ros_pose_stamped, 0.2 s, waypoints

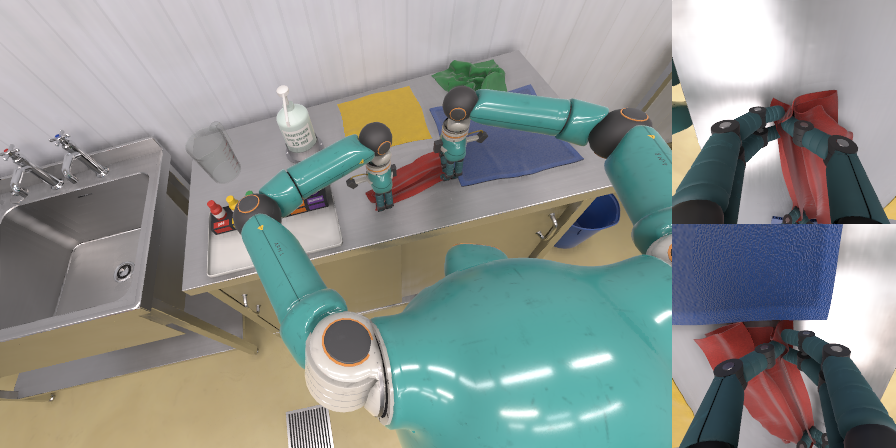R 488 -104 917, 0 1 -100, -100 0 0, 0, tips 0 -7 145, 12 5 146, -12 4 146. L 450 90 915, -2 0 -100, 100 1 -2, 0, tips 0 6 142, 12 -7 144, -12 -6 144. Base. Camera -52 177 1665, 53 6 -85, -18 -97 -18
right_pose: {position: {x: 0.4880, y: -0.1044, z: 0.9171}, orientation: {x: -0.707, y: 0.707, z: 0.006, w: 0.002}}
right_gripper: {position: 0.0000}
right_thumb: {thumb_x: 0.0000, thumb_y: -0.0069, thumb_z: 0.1450}
right_index: {index_x: 0.0115, index_y: 0.0048, index_z: 0.1462}
right_middle: {middle_x: -0.0115, middle_y: 0.0040, middle_z: 0.1463}
left_pose: {position: {x: 0.4496, y: 0.0899, z: 0.9150}, orientation: {x: -0.702, y: -0.712, z: 0.006, w: 0.005}}
left_gripper: {position: 0.0000}
left_thumb: {thumb_x: 0.0000, thumb_y: 0.0055, thumb_z: 0.1417}
left_index: {index_x: 0.0115, index_y: -0.0075, index_z: 0.1443}
left_middle: {middle_x: -0.0115, middle_y: -0.0058, middle_z: 0.1440}
base: {forward: 0.0000, left: 0.0000, turn_left: 0.000}

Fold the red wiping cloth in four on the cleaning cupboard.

right_pose: {position: {x: 0.4909, y: -0.0985, z: 0.9261}, orientation: {x: -0.706, y: 0.708, z: 0.008, w: -0.008}}
right_thumb: {thumb_x: 0.0000, thumb_y: 0.0179, thumb_z: 0.1297}
right_index: {index_x: 0.0115, index_y: -0.0145, index_z: 0.1358}
right_middle: {middle_x: -0.0115, middle_y: -0.0161, middle_z: 0.1357}
left_pose: {position: {x: 0.4572, y: 0.0967, z: 0.9255}, orientation: {x: -0.705, y: -0.709, z: 0.008, w: 0.001}}
left_thumb: {thumb_x: 0.0000, thumb_y: -0.0108, thumb_z: 0.1328}
left_index: {index_x: 0.0115, index_y: 0.0060, index_z: 0.1383}
left_middle: {middle_x: -0.0115, middle_y: 0.0069, middle_z: 0.1384}
base: {forward: 0.0000, left: -0.0007, turn_left: 0.000}
